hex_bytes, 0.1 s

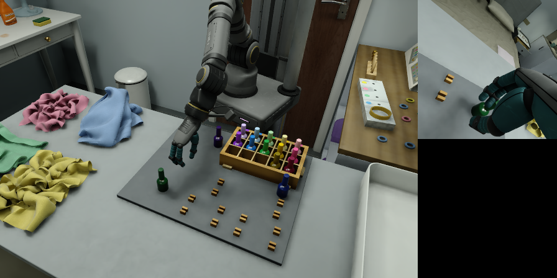R -54 540 572, 1 100 0, -71 1 -70, 24, tips 13 21 105, 20 57 105, 5 58 105. Base. Camera 1439, 1 64 77, 100 -1 0

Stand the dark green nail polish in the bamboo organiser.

791894819800800800B41800800800800800800800800800800800800
